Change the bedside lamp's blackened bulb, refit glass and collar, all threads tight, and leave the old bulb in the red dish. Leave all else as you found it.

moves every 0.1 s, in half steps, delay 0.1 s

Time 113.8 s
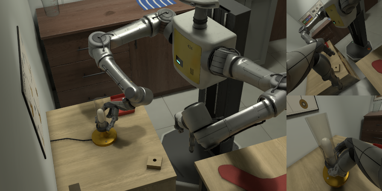C540 R444788541445571456437500578053t513515634i526583636m506584635r489547560e441725610 L532743475500600500524500403104t509510633i525392636m507388635r489456571e614694479

R501500489501588502500t501511499m500498500e596470403
R500498490498576501500t500505500i500499500m500499500e583486424
R498500494498558501500t500501500i500501500m500501500e568498441
R497500497498536501500t500499500
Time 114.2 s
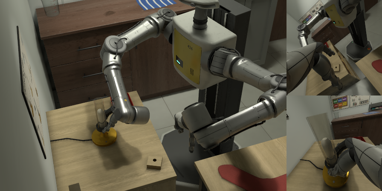C540 R444788540430571491487499599053t513514634i526583636m506584635r489547560e459719590 L532743475500600500524500403104t509510633i525392636m507388635r489456571e614694479

R496498498497514503500i500502500m500502500
Rt500501500i500502500m500502500
Rt500499500i500503500m500503500
Rt499496500i500506500m500506500r500499502
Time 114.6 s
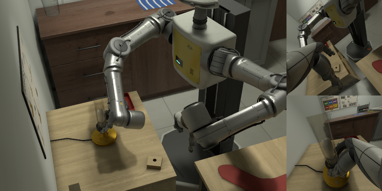C540 R444788540429571502503499600057t512512634i526584636m506586635r489547560e464720586 L532743475500600500524500403104t509510633i525392636m507388635r489456571e614694479

Rt499494500i500508500m500507500r500498505
Rt499496500r500497507
R500500500t500499500r500498507
Rt500501500r500499506
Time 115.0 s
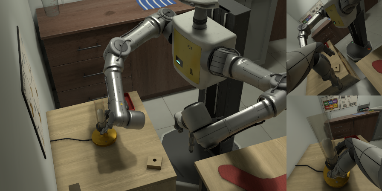C540 R444788540429570502503500600070t511507634i526592636m506593635r489544566e464720586 L532743475500600500524500403104t509510633i525392636m507388635r489456571e614694479

hold
Rt500501500
Rr500500501
R503498503500494500500e506490498
R502498506500476500500e503462503
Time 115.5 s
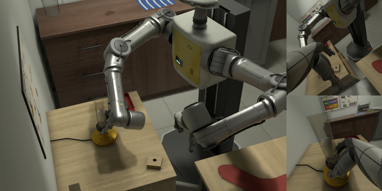C540 R444788540429570502503500600069t512508634i526593636m506593635r489543571e464720586 L532743475500600500524500403104t509510633i525392636m507388635r489456571e614694479

R500496510500452500500e499430511
R497496513500426500500e489410527
R496496517502408499500e467414551
R493496516500400497500e454430564
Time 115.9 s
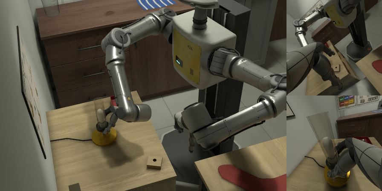C540 R443789540430570483476500597069t512508634i526593636m506593635r489543571e463706589 L532743475500600500524500403104t509510633i525392636m507388635r489456571e614694479

R490498513500400497500
R492498512500400500500
R492498509500400500500
R489498506502400499500
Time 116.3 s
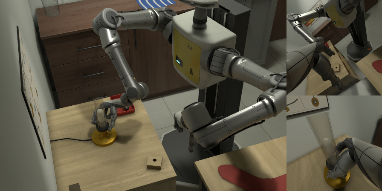C540 R442788540467570437412500547069t512508634i526593636m506593635r489543571e453690605 L532743475500600500524500403104t509510633i525392636m507388635r489456571e613694479

R488498505502400499500
R488500502499400498500e426514639
R488500502499400498500e415560658
R483498498500398500500e434574630
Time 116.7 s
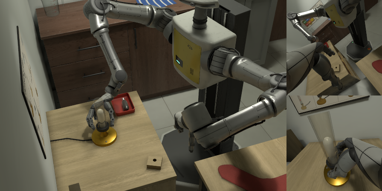C540 R443789540520571432404501473069t512508634i526593636m506593635r489543571e440686630 L532743475500600500524500403104t509510633i525392636m507388635r489456571e614694479

R481496495497398500500
R485494491496398498500
R488496489497400500500
R491496486497400500500
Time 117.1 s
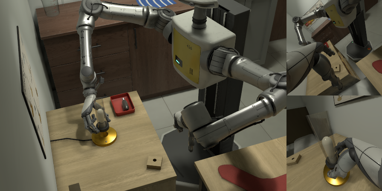C540 R443789540561571465450501414069t512508634i526593636m506593635r489543571e432697644 L532743475500600500524500403104t509510633i525392636m507388635r489456571e614694479

R494496487499406498500t500501500i500498500m500498500
R498496488499424498500t501504500i500494500m500494500
R501496492499446498500t501508500i500495500m500495500
R503498495499468498500t502509500i500495500m500495500
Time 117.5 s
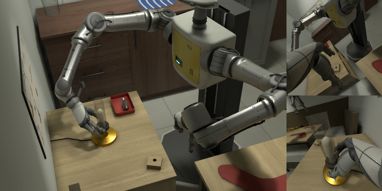C540 R442789540570571511515501401066t512509634i526591636m506591635r489543571e438706619 L532743475500600500524500403104t509510633i525392636m507388635r489456571e614694479

R503498497500486500500t501503500i500495500m500495500e519526461
R501498502500506500500t501503500e511496485
R501498504500526500500t500505499m500497499e500468510
R499498508500548500500t501517497i499494499m500494498r500500497
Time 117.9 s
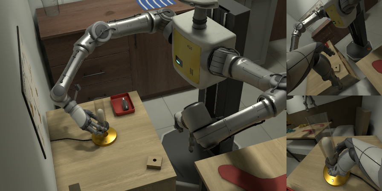C540 R442788539568571520528500404055t513515634i526586636m506587635r489543571e442709611 L532743475500600500524500403104t509510633i525392636m507388635r489456571e614694479

R500498510498564501500t502526495i498489498m500490497
R500498513498576501500t502526495r500500497
R502496512497584500500t502525495i499489498m500489498r500500497
R503498510497588500500t502522496i499490499m500490499r500500497
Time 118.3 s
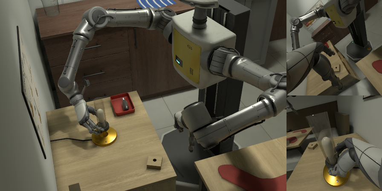C540 R442789540571571494491500400052t513517634i526584635m506585634r489543569e439695624 L532743475500600500524500403104t509510633i525392636m507388635r489456571e614694479

R505498509500582500500t501521497i499492499m500492499r500500497
R509500508503568500500t501519497i499495500m500493499r500500497e444598630
R509502508502556499500t501517498i499496500m501494499r500501497e451638613
R508502506500554500500t501514498i499496500m501494499r500501497e471634571
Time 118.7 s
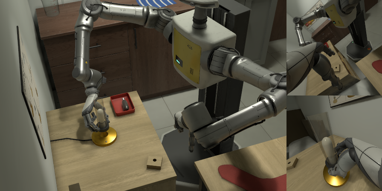C540 R442789540551571451431500428052t513516634i526583635m506585635r489543565e429701651 L532743475500600500524500403104t509510633i525392636m507388635r489456571e614694479

R508502504500564500500t500512499e485616520
R510500502500578500500t500510499m500494499r500501498e496596473 Le495502497
R508500501497586500500t500510499e504578427
R510500500497588500500t501510499r500501499
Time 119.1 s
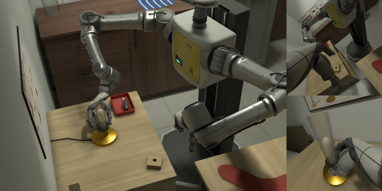C540 R443789541523572434405501468053t513517634i527585636m507586635r489545562e425725658 L532743475500600500524500403104t509510633i525392636m507388635r489456571e614694479

R510500497498588501500t501511499r499502499e527540363
R512500495498590501500t501513498i498496499e543506342
R511500494500590500500t501514498e558472338
R509500492501590502500e570456343
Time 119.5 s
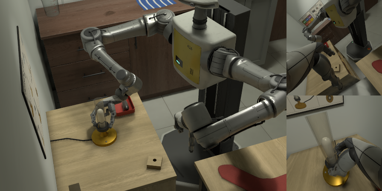C540 R443789541478571433405501532053t513515634i526583635m507585635r489547560e430733632 L532743475500600500524500403104t509510633i525392636m507388635r489456571e614695479

R509500492501590502500t502516498e582460357
R508500491501590502500t502517498i499496500e590462371
R505500491501590502500t502517498m500495499e594464388
R502500490498588501500t502514499m500496499e596470403
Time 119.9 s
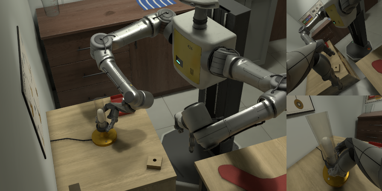C540 R444789540445571457439500579053t513515634i526584635m507585635r488547560e446724603 L532743475500600500524500403104t509510633i525392636m507388635r489456571e614695479

R501500492498574501500t501506500i500498500m500498500e584486423
R499498493498556501500t500499500i500501500m500501500e565500446
R497498497497532500500
R499500498497512500500i500502500m500501500
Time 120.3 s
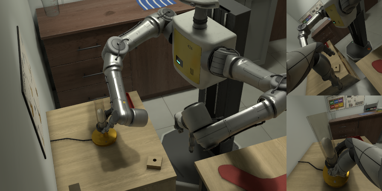C540 R444789540429571499498499600054t513514634i526584635m507585635r488547560e463719587 L532743475500600500524500403104t509510633i525392636m507388635r489456571e614694479

R497500500t500499500m500501500
Rt500498500i500503500m500503500
Rt499495500i500506500m500506500r500499502
Ri500507500m500507500r500499505
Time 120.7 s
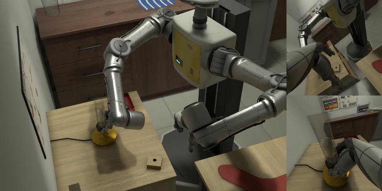C540 R444789540430571502503500600058t512512634i526586635m507587635r488547560e464720586 L532743475500600500524500403104t509510633i525392636m507388635r489456571e614694479

Rm500505500r500499505
Rt500499500m500502500r501499506
R501498504498492501500r501499505e506484498
R502498506498472501500r500499505e503456503
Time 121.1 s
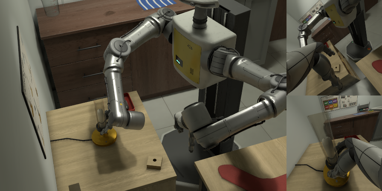C540 R444789539429571502503500600068t512508634i526593635m507593635r489546566e464720586 L532743475500600500524500403104t509510633i525392636m507388635r489456571e614694479

R500496510500448500500r500498504e499426511
R499496514500424500500e487410529
R496498517502408499500e465418552
R493498516502400499500e454434564
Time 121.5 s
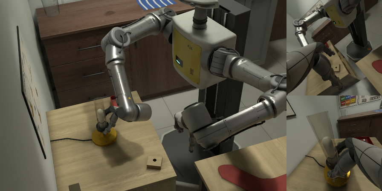C540 R443789540433570476466500594069t512508634i526593635m507593635r489543571e463705589 L532743475500600500524500403104t509510633i525392636m507388635r489456571e614695479

R490498513502400499500
R490496510502400499500
R491496508500400500500
R489498506499400498500e448462603
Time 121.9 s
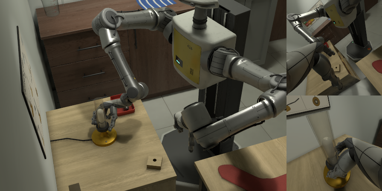C540 R442789540468571437411500545069t512508634i526593635m507593635r489543572e453691605 L532743475500600500524500403104t509510633i525392636m507388635r489456571e614695479

R490498503500400497500e441480617
R490498503502400499500e422520645
R488500502500398500500e414566659
R482498500497398500500e435576626
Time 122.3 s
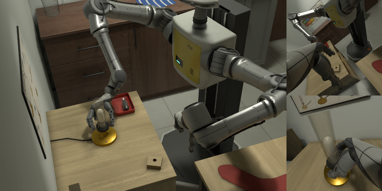C540 R443789540521571433404501471069t512508634i526593635m507593635r489543572e439687631 L532743475500600500524500403104t509510633i525392636m507388635r489456571e614695479

R479496497497400500500
R485496491497400500500
R491496486497398500500
R491496486499398498500
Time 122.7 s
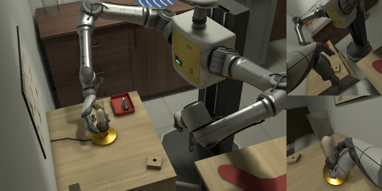C540 R443789540561571466451501413069t512508634i526593635m507593635r489543572e432697643 L532743475500600500524500403104t509510633i525392636m507388635r489456571e614695479

R494496487499408498500t500502500i499497500m500497500
R497496487499428498500t501505500i499495500m500494500
R501496492499448498500t501509500i500495500m500495500
R503496495499468498500t501504500i500495500m500495500
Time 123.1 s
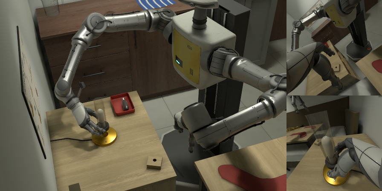C540 R442789540570571512516501401064t512510634i525590635m507591635r489543572e438707618 L532743475500600500524500403104t509510633i525392636m507388635r489456571e614695479

Rt501504500i500495500m500499500e521524462
R501498502500510500500t501503500
R499498506500530500500t500507499m500496499r500500499e496466517
R499498508499548498500t501518497i499493499m500492498r500500497
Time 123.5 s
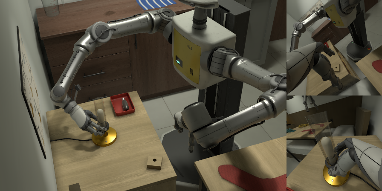C540 R442789539568571521529500404056t513515634i525586635m507588635r489543572e442709611 L532743475500600500524500403104t509510633i525392636m507388635r489456571e614695479

R500498510498564501500t502526495i499488498m500488497
R502498512498576501500t502525495i499489498r500500497
R503496510500580500500t502525495i499489498m499489498r500500497
R505496509500582500500t501523496i499490499m499490498r500500497
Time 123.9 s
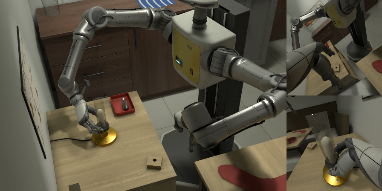C540 R442789540570571493490500401052t513516634i526584635m507585635r489543569e438695625 L532743475500600500524500403104t509510633i525392636m507388635r489456571e614695479

R506498508498578501500t501521497i499492499m500492499r500500497
R509500508500566500500t501519497i499495499m501494499r500501497
R511502507502554499500t501517498i499496500m501495500r500501497e449628615
R509502505502552499500t501514498i499496500m500495499r500501497
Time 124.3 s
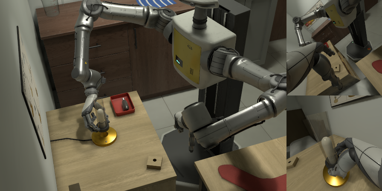C540 R442789540552571452432500427052t513516634i526583635m506585635r489543565e429700650 L532743475500600500524500403104t509510633i525392636m507388635r489456571e614695479

R508500504498564501500t500512499i499493500
R510500502498574501500t500513498m500492498r500501498e491610489
R508500501497582500500t500513498i499492499e501566435
R509500498497584500500t500513498m500492499r500502499
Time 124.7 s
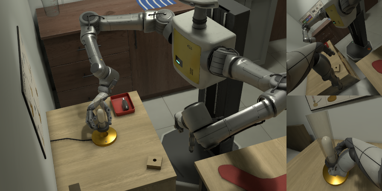C540 R443789541525572435406500465053t513517634i526585636m507586635r489545562e425726660 L532743475500600500524500403104t509510633i525392636m507388635r489456571e614695479

R510498497498584501500t500514498e524538372
R510498497498586501500t501515498i499494499m499494499e535520357
R511500494498586501500t501515499e549486346
R509500492498584501500t501515499i499496500m500495499e563462347 Le494494499
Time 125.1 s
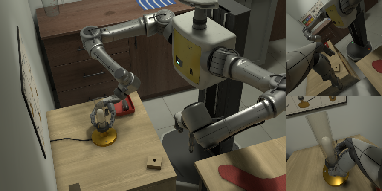C540 R443789541482571432403501526053t513515634i526583635m507584635r489547561e429733635 L532743475500600500524500403104t509510633i525392636m507388635r489456571e614695479

R509500492501584502500t501514498m500496499e572460358
R508500491501584502500t501515498e579466375 Le493494498
R505498491498576501500t501514498e577472395
R502498490498568501500t501515498e570474419
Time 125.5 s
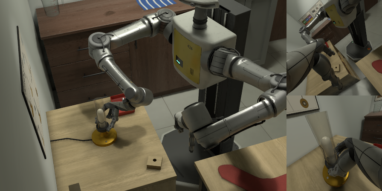C540 R444789541449571451430500572053t513515634i526583636m507585635r489547561e443725607 L532743475500600500524500403104t509510633i525392636m507388635r489456571e614694479

R499500493500560500500t501514499m500494499e566480430
R499500493500554500500t501515498i499495499e559490443
R501498494497548500500t501515499e553496451
R498500494497544500500t501514499e551500455
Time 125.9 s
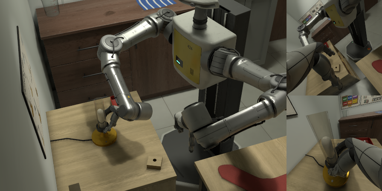C540 R444789540431571484476499597052t513515634i526583636m507585635r489547561e457720592 L532743475500600500524500403104t509510633i525392636m507388635r489456571e614694479

R493500495498540501500t501514499i499497500e548502463
R495502497497534500500t501510499i499498500m499496499e541506468
R497500497496520501500t500504500i500499500m500498500
R497500500497506503500t500499500i500501500m500500499
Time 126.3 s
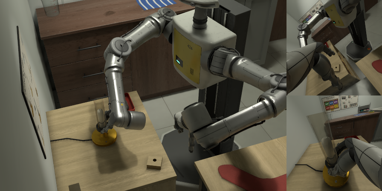C540 R444789540430571504504499600052t513515634i526582635m507585636r489547561e466719585 L532743475500600500524500403104t509510633i525392636m507388635r489456571e614694479

R497500503498500501500m501500500e509498495
Rt500499500i500501500m500501500
R498500501i500502500
Rt500498500i500504500m500503500
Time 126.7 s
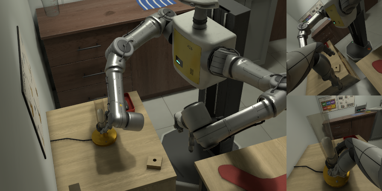C540 R444789540429570505506499600056t512513634i526583635m508587636r489547561e467718584 L532743475500600500524500403104t509510633i525392636m507388635r489456571e614695479

Rt499494500i500510500m500507500r500499503
Rt499492500i499511500m500509500r500499506
Rt500500499i499502500m499500500
R508492504499494498500t500500499i499500500m499500500r500499506
